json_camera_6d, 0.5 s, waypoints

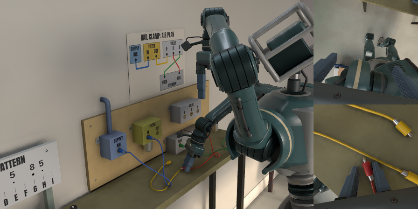R 133 282 1447, -35 92 17, -20 -25 95, 28. L 167 -41 965, 3 96 27, 64 -22 73, 110. Base. Camera 677, -3 -96 -27
{"right": {"position": [0.133, 0.282, 1.447], "rotation": [-0.915, -0.299, -0.270, -0.196, -0.255, 0.947], "gripper": 0.028}, "left": {"position": [0.167, -0.041, 0.965], "rotation": [-0.768, -0.145, 0.624, 0.640, -0.225, 0.735], "gripper": 0.110}, "base": [0.000, 0.000, 0.000]}

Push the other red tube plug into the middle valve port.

{"right": {"position": [0.133, 0.283, 1.451], "rotation": [-0.915, -0.300, -0.269, -0.194, -0.256, 0.947], "gripper": 0.000}, "left": {"position": [0.167, -0.041, 0.965], "rotation": [-0.768, -0.145, 0.624, 0.640, -0.225, 0.735], "gripper": 0.110}, "base": [0.000, 0.000, 0.000]}
